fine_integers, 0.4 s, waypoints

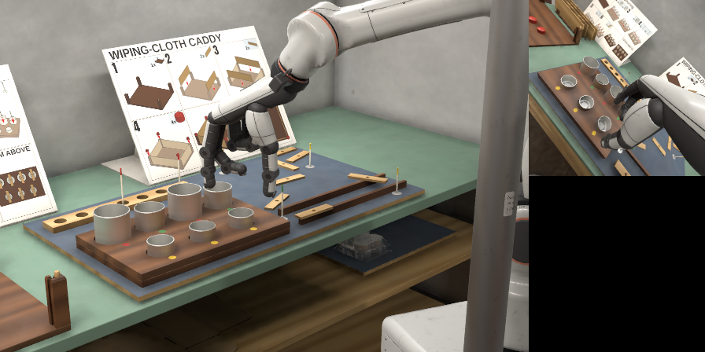R 391 352 916, 0 0 -100, 74 67 0, 65, tips 21 13 179, 30 124 181, 7 75 156, -14 57 94, -30 55 84. Base. Camera -908 773 1413, 89 -32 -34, -34 -94 -1
39082,35174,91637,12781,28673,65,6547,2121,1276,17938,3049,12437,18142,733,7470,15555,-1411,5747,9378,-2998,5541,8437,0,0,0

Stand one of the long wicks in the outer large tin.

39075,35175,91627,12778,28675,66,9970,2121,-1624,17538,2107,14818,17680,915,6181,10632,-1419,5760,9325,-2958,5537,8427,5,4,0
